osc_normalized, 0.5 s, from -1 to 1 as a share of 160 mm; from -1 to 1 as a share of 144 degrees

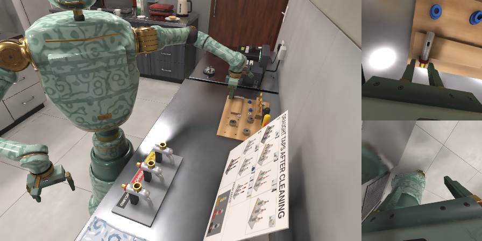R 327 -249 822, 0 0 -100, 0 -100 0, 110. L 139 703 934, 0 0 -100, 72 -69 0, 32. Base. Camera 959 -31 1561, -71 35 -61, 43 90 2

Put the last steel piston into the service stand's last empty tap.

[0.000, 0.000, 0.000, 0.000, 0.000, 0.000, -1.00, 0.004, -0.004, -0.009, 0.000, 0.000, 0.000, 0.85, 0.000, 0.000, 0.000]
